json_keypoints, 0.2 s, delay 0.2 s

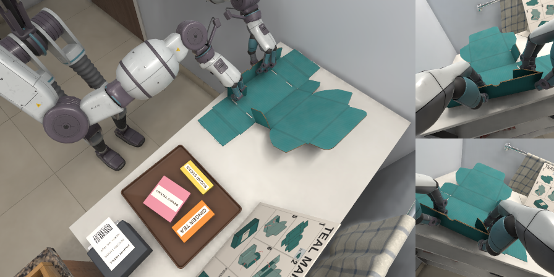R 659 248 50, 7 22 -97, 97 -24 2, 27, tips 22 35 152, 30 82 154, 6 83 154. L 683 395 38, 6 -26 -96, -99 9 -9, 0, tips 22 -57 150, 29 -73 153, 6 -78 153. Base. Camera 915 -289 820, -25 37 -89, 83 55 0
{"right": {"points": [649.6, 221.6, 166.5, 635.6, 253.9, 49.4, 681.6, 242.3, 50.3], "thumb": [21.8, 34.7, 152.5], "index": [29.8, 81.6, 154.3], "middle": [6.2, 83.2, 154.2]}, "left": {"points": [675.9, 426.3, 153.8, 673.3, 395.4, 37.5, 693.2, 393.7, 39.2], "thumb": [21.7, -57.3, 150.2], "index": [29.2, -72.6, 153.4], "middle": [6.0, -77.6, 153.1]}, "base": [0.0, 0.0, 0.000]}

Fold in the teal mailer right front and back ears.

{"right": {"points": [653.2, 227.0, 165.8, 650.8, 258.1, 49.5, 670.1, 252.9, 49.5], "thumb": [24.7, 64.5, 141.8], "index": [29.3, 61.7, 147.8], "middle": [6.2, 73.5, 150.6]}, "left": {"points": [676.6, 426.3, 142.1, 672.0, 395.8, 25.7, 691.9, 394.0, 27.1], "thumb": [25.9, -83.1, 136.8], "index": [29.0, -51.4, 144.5], "middle": [6.6, -68.5, 150.2]}}
